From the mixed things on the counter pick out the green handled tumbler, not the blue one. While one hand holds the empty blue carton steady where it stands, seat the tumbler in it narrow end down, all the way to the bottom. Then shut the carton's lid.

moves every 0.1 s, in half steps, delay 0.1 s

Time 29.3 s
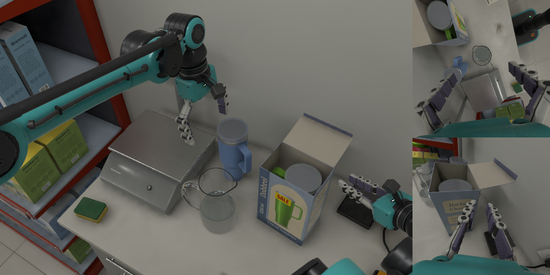C548 R581704388459539582590502544017e535625285 L490663404511599491437500423116e420583324

R518518578497518497500
R508520593
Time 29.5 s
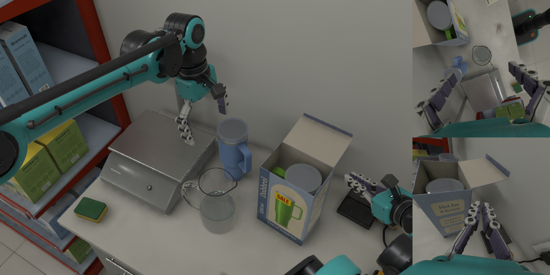C548 R584706394467541585593501536000e533627288 L490663404512599491437500423116e420583324

R493514601
R482504600
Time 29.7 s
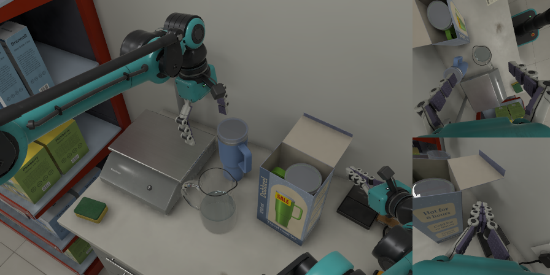C548 R585708400469542585594501533000e533630289 L490663404512599491437500423116e420583324

R479482586499498498500
R480460567499494498500
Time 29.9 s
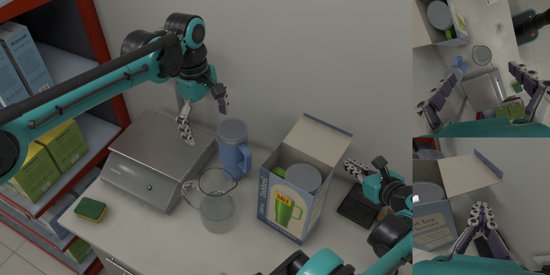C548 R584709409470542586594501533000e532635293 L490663404511599491437500423116e420583324

R484434541501488498500
R488416518502484499500
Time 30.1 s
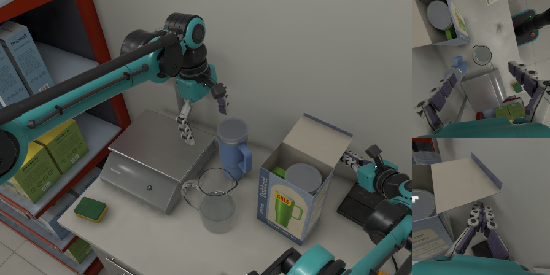C548 R582705416468543585594501535000e530638296 L490663404512599491437500423116e420583324

R484408496502482499500
R478406481500480500500
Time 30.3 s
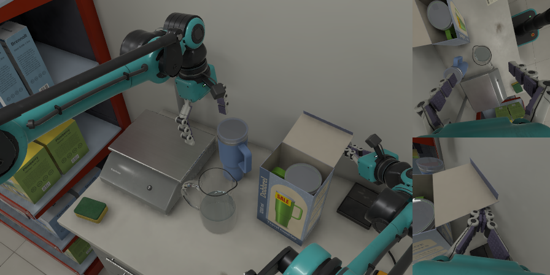C548 R582699418464543583592500540000e530637296 L490663404512599491437500423116e419583324

R468412465500480500500
R461420454500480500500
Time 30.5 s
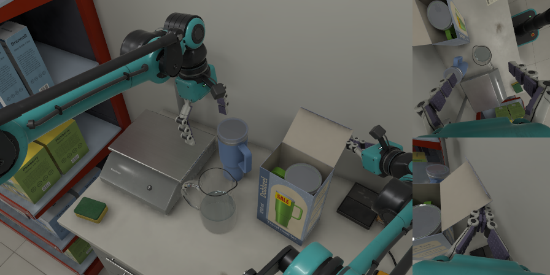C548 R580691416459543581589500545000e530632295 L490663404512599490437500423116e419583324

R452432444502480501500
R447446437502478501500
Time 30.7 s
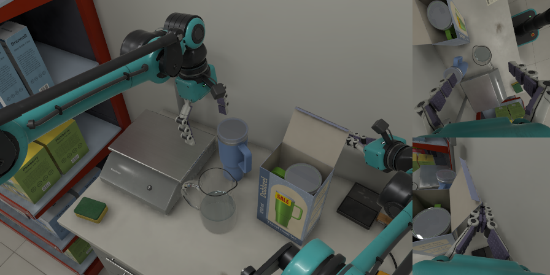C548 R578686413456543579587500548000e529629294 L490663404512599490437500423116e419583324

R443464430501478502500
R440480427500478500500
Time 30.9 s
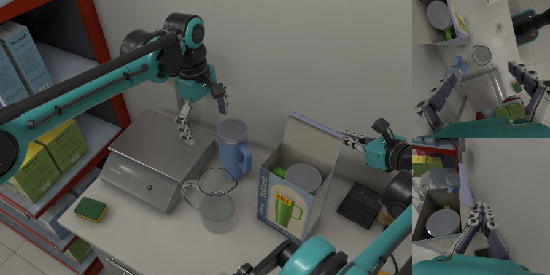C548 R574681408451542577585500553000e528623292 L490663404512599490437500423116e420583324

R439500425500480500500
R438516427500482500500
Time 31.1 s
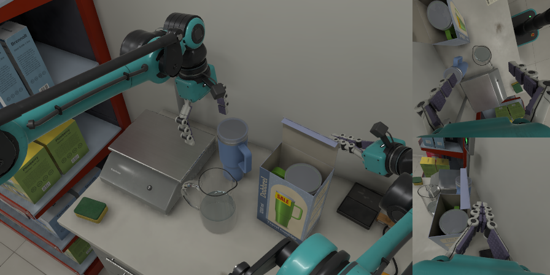C548 R568679401446542573580500559000e526615288 L490663404512599490437500423116e420583324

R444532434500486500500
R450544443
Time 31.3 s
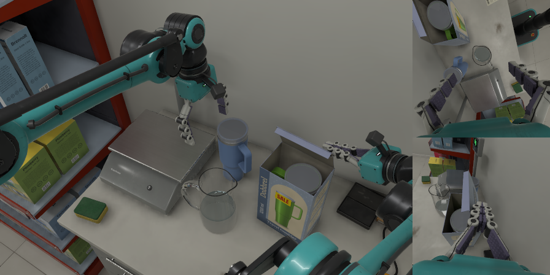C548 R564680396443542571578500562000e526613287 L490663404512599490437500423116e420583324

R461550454
R470552464
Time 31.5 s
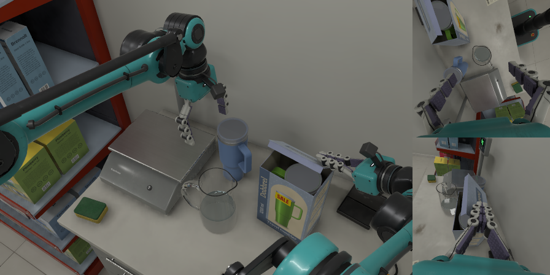C548 R559685390441542569576500565000e525610286 L490663404512599490437500423116e420583324

R479548474
R483546482
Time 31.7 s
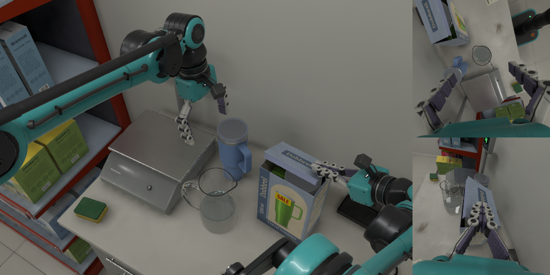C548 R557690387441542569576500565000e525611286 L490663404512599490437500423116e420583324

R488536487
R492528492
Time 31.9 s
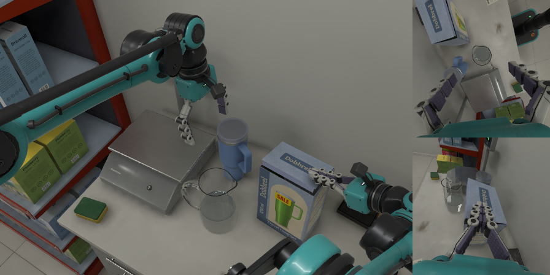C548 R556693386441542569576500565000e526612286 L490663404512599490437500423116e420583324

R494518493
R495508497
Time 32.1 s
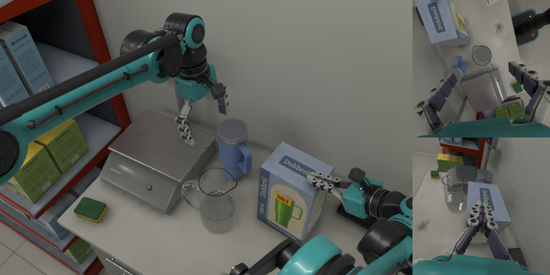C548 R555696385441542569576500565000e527613287 L490663404512599490437500423116e420583324

hold
hold
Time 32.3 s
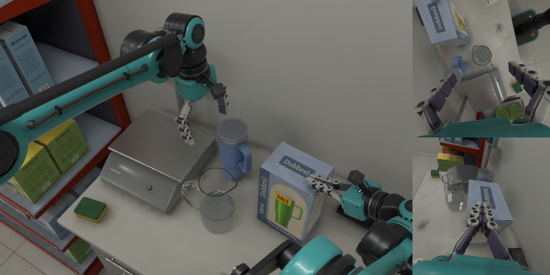C548 R555697385441542569576500565000e527614287 L490663404512599491437500423116e420583324

hold
R499486496
R504472491498500501512
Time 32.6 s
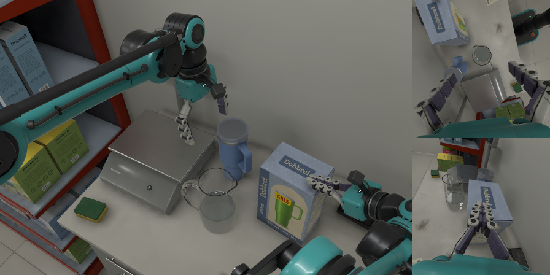C548 R555697385441542569576500565000e527614287 L490663404512599491437500423116e420583324

R518446481
R533426469500500500540
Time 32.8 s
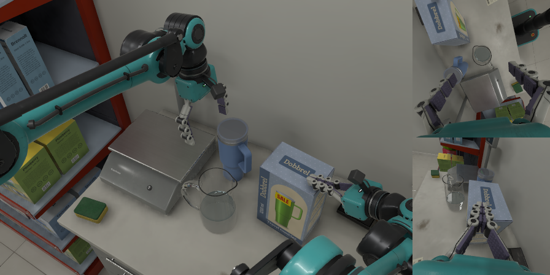C548 R555696385441542569576500565000e526613286 L490663404512599490437500423116e420583324

R552416453500500500540
R567412441502500499540
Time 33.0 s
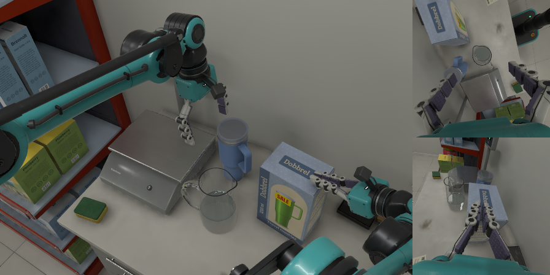C548 R558690383441542568576501565014e526610284 L490663404512599490437500423116e420583324

R576416435502500499540
R576422435500500500540
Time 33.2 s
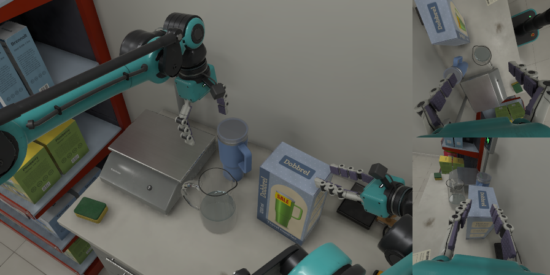C548 R565682377441542569576500565058e527606279 L490663404512599490437500423116e420583324

R561436447500500500540
R542452462500500500527
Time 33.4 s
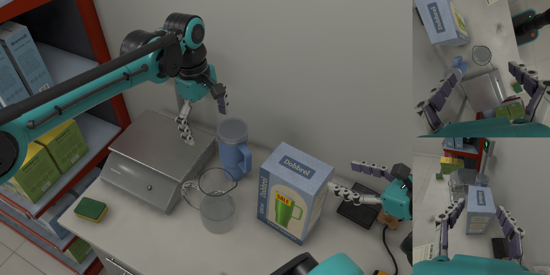C548 R570677372441542569576500565089e528606277 L490663404512599490437500423116e420583324

R522472480
R508486490
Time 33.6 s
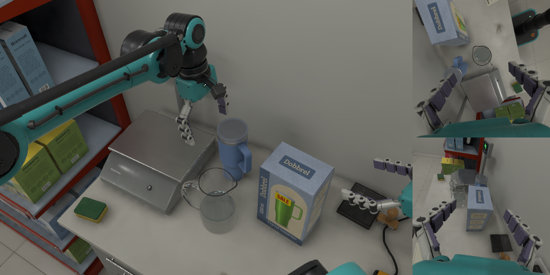C548 R575672369441543568576500565115e529605275 L490663404512599491437500423116e420583324

hold
hold
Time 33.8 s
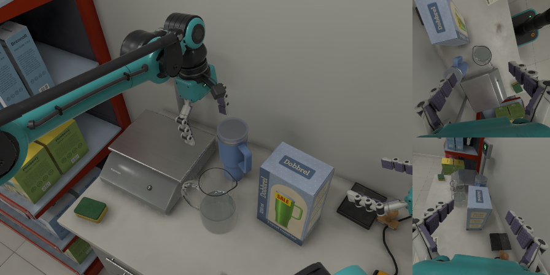C548 R576671368441543568576501565116e529605274 L490663404512599490437500423116e420583324

hold
hold
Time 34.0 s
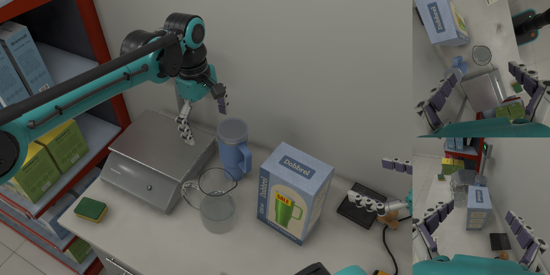C548 R576671367441542569576501565116e529605274 L490663404512599490437500423116e420583324

hold
hold
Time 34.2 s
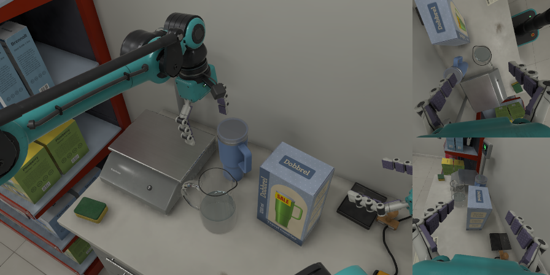C548 R576671367441542569576501565116e529605274 L490663404512599491437500423116e420583324

hold
hold
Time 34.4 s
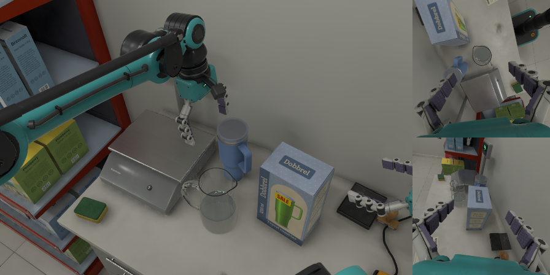C548 R576671367441542569576501565116e529605274 L490663404512599491437500423116e420583324

hold
